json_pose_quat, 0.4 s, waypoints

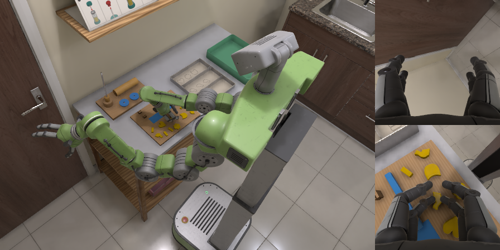R 467 -110 892, -38 -44 -81, -75 66 0, 18, tips 18 -17 146, 18 17 147, -18 13 147, -18 -13 147. L 590 493 1212, 66 38 -65, -58 -29 -76, 126, tips 18 74 147, 18 -74 147, -18 -74 147, -18 74 147. Base. Camera -123 694 2190, 31 -50 -81, -79 -61 8
{"right": {"position": [0.467, -0.110, 0.892], "rotation": [0.278, 0.393, -0.867, 0.125], "gripper": 0.018, "thumb": [0.018, -0.017, 0.146], "index": [0.018, 0.017, 0.147], "middle": [-0.018, 0.013, 0.147], "ring": [-0.018, -0.013, 0.147]}, "left": {"position": [0.590, 0.493, 1.212], "rotation": [0.369, -0.777, 0.468, -0.203], "gripper": 0.126, "thumb": [0.018, 0.074, 0.147], "index": [0.018, -0.074, 0.147], "middle": [-0.018, -0.074, 0.147], "ring": [-0.018, 0.074, 0.147]}, "base": [0.000, 0.000, 0.000]}

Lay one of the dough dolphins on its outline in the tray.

{"right": {"position": [0.468, -0.111, 0.919], "rotation": [0.279, 0.389, -0.869, 0.123], "gripper": 0.017, "index": [0.018, 0.016, 0.147], "middle": [-0.018, 0.007, 0.145], "ring": [-0.018, -0.007, 0.145]}}
